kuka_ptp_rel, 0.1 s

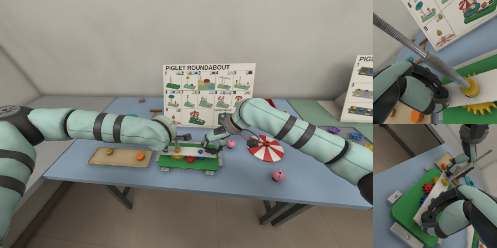R joints 83 40 -55 87 119 -80 -13, 548 -5 57, 0 0 -100, -4 100 0, 24, tips 13 21 105, 20 58 105, 5 56 105. L joints 98 63 -83 121 93 -113 152, 534 183 58, 0 0 -100, -84 -54 0, 23, tips 13 -21 104, 20 -57 105, 5 -57 105. Torso joints 137. Base. Head 11 26. Camera 229 18 470, 73 17 -67, 18 -98 -5

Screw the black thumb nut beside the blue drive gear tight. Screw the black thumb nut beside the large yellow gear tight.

R: PTP_REL {A1 0.08, A2 2.12, A3 -1.65, A4 5.16, A5 -9.03, A6 4.55, A7 14.05}
R: GRIP(21.4)
R: SET_thumb({thumb_x 0.0, thumb_y 3.5, thumb_z -0.4})
L: PTP_REL {A1 -3.59, A2 3.28, A3 3.40, A4 1.96, A5 -6.41, A6 8.24, A7 -14.43}
L: GRIP(19.2)
L: SET_index({index_x -0.5, index_y -1.5, index_z 0.1})
L: SET_middle({middle_x 0.5, middle_y -1.7, middle_z -0.3})
